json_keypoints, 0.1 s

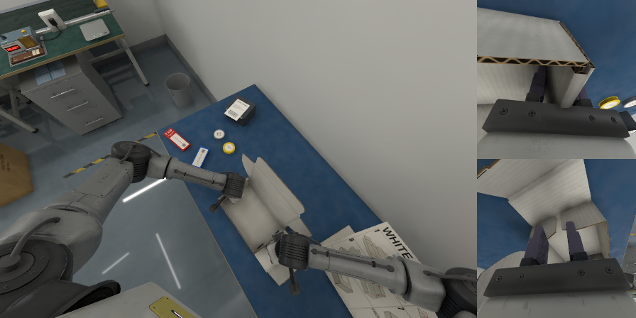R 282 -85 106, 2 7 -100, -76 65 3, 30. L 390 166 25, 8 16 -98, 42 89 18, 29. Base. Camera 214 30 819, 38 21 -90, 48 -88 0
{"right": {"points": [279.2, -93.0, 225.3, 301.0, -101.3, 104.9, 262.9, -68.3, 106.3]}, "left": {"points": [379.9, 146.8, 143.1, 400.4, 188.1, 29.6, 379.7, 144.0, 20.7]}, "base": [0.0, 0.0, 0.000]}

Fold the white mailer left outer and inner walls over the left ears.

{"right": {"points": [268.1, -112.9, 225.9, 287.1, -122.1, 105.2, 254.9, -83.5, 107.6]}, "left": {"points": [376.0, 145.7, 125.3, 397.5, 189.8, 13.1, 377.0, 146.0, 2.8]}, "base": [0.1, -0.1, 0.000]}
